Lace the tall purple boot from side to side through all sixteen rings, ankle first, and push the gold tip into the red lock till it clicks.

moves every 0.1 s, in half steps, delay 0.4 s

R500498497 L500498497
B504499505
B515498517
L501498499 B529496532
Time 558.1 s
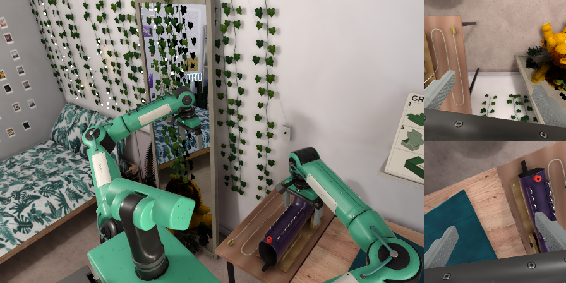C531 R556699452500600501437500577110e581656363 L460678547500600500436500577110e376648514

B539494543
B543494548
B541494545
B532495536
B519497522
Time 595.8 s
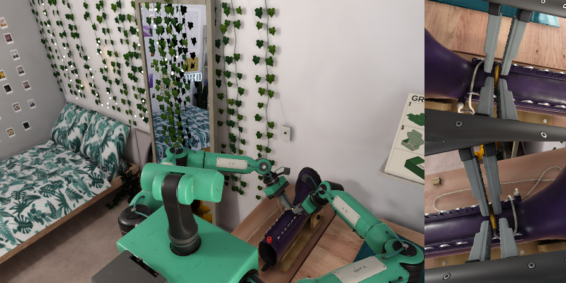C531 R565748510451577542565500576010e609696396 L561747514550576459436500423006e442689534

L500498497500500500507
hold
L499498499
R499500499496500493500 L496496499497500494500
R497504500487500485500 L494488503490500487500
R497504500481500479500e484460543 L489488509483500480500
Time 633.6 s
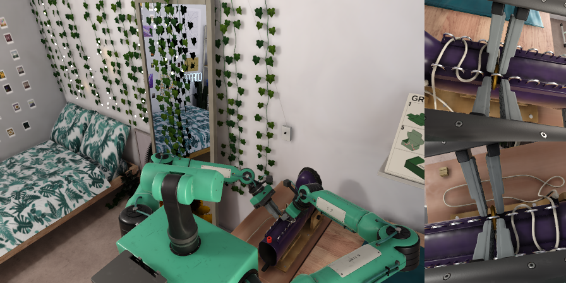C531 R552752504461585534565499576006e607686400 L548752508558567453436501423013e425696535

R500498497500500500510
R500498497500500500507
hold
R499498499
R499496499 L494500503
R499494499 L487500507
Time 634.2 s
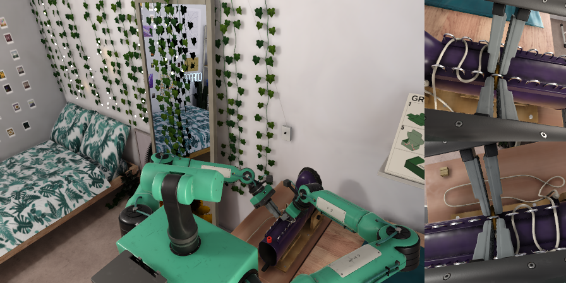C531 R552752503460585534565499576016e607686400 L548752508558567453436501423006e425696535

R500490497 L478500514
R500484497 L469500523
R500482497 L464498526499498501500
R500482497e500490500 L461490520496494504500e486504500
R500482497e500490500 L463480509490488507500e469486500
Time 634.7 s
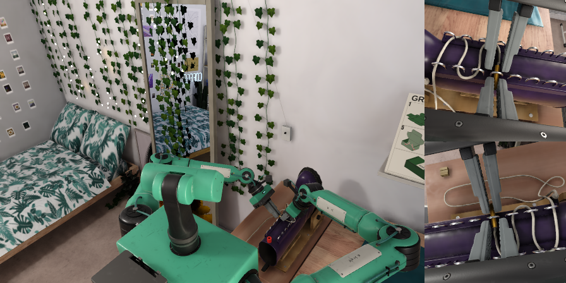C531 R552751504460585534565499576013e608686400 L546752509558567453436501423006e422697535

R499482496501500501500e500494500 L472468495486482511500e483488500
R496484496501500501503 L480458483483480514500e484468502
R493486496503500503500 L486458475483480514500
R489488497504500504500 L491466480472468523500
R484494499504500504500 L496484490454448539500
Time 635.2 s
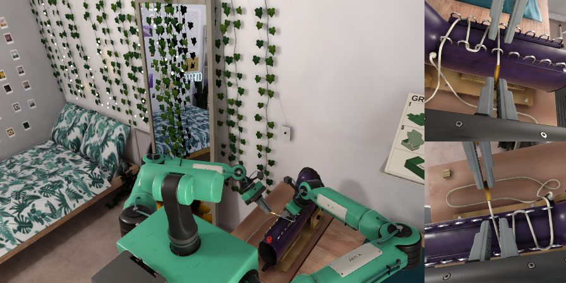C531 R552747503460585534565499576013e608683399 L537750514558566453441495419006e413695535

R483498500506500506500 L499494496443434547500
R483500500504500507500 L500498497438428552500
R484502499504500507500 L500498497437428553500e517460500
R483502497504500504500 L500498497437426553500
R484502499504500504500 L500498497440428553500
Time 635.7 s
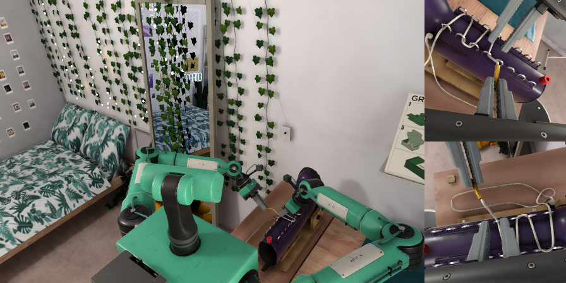C531 R549745503458583537565499576016e608684399 L534742510558566453477458412006e411685536

R483502500506500506500 L499498499440428553500
R483504500506500506500 L499498499438428552500
R484504499504500504500 L500498497438428552500
R484504499504500504500 L500498497438428555500
R483504497506500506500 L499498499438428555500
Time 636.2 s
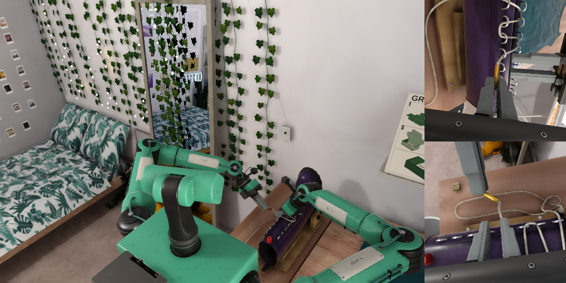C531 R545745504453579540565499576016e609687398 L534742510558566453554425462006e415674535

R482502502 L499498499437428553500
R480500509 L499498499437428553500
R478498517 L499498499454444542500e517478497
R478498517 L499498499478472520500
R480500514
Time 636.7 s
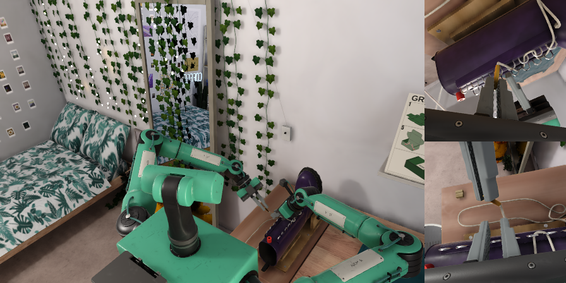C531 R541747504450575544565499576016e608690398 L534743510558566453580464548006e419664534

R485500510
R492498506 L500498497500500500500
hold
hold
hold
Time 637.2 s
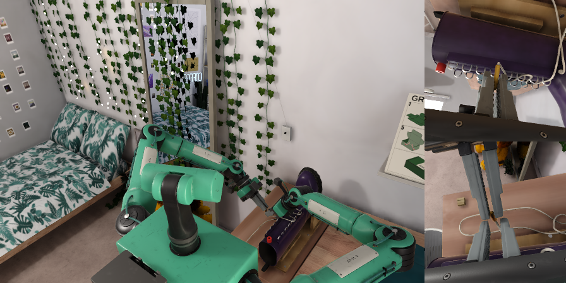C531 R535747509450575544565499576016e606690404 L534743510559566453564499577006e421661533

hold
R499494496
R500492494500500500484
hold
hold
L499498499
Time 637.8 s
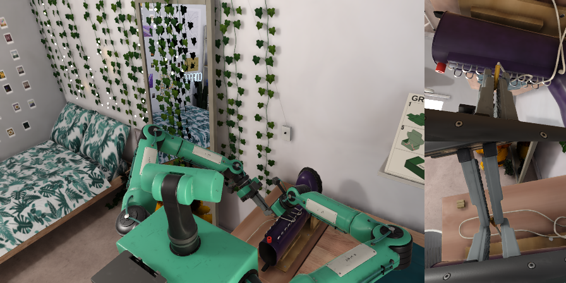C531 R535747509450575544565499576016e605690404 L534743510559566453563499577006e421661533

L499498499501500501510
hold
hold
hold
R497498497 L499500499
L490510504504506496500
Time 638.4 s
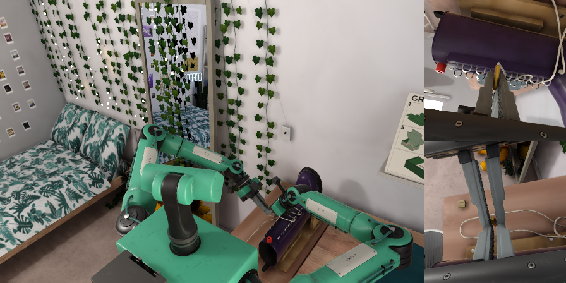C531 R535747509450575544565499576006e605689404 L534743510558566453564499577016e421660533

R499498499499502501500 L483522512510510493500
R499498499493510507500 L478528514513512493500
R499498499485524516500 L478526514515516490500
R500498497466550529500 L487516507532538473500
R500498497452570540500e494474509 L496504501550562457500
R499496499447580546500 L499498499560572450500
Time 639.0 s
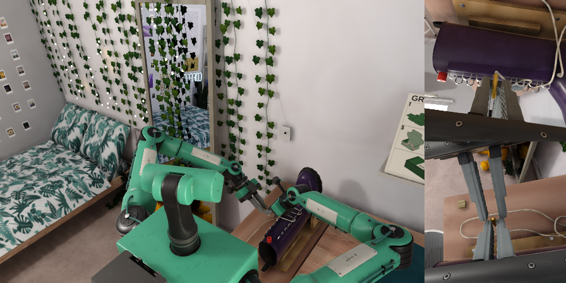C531 R535747509450575543567502574006e605689404 L531747512558567453568492573016e419664534

R500496497445582547500 L499498499562572448500
R500498497445582547500 L500498497563572447500
R500498497445582547500 L500498497563574447500
R500498497444582546500e489462514 L500498497562574448500
R497498497444580546500 L500498497560572447500
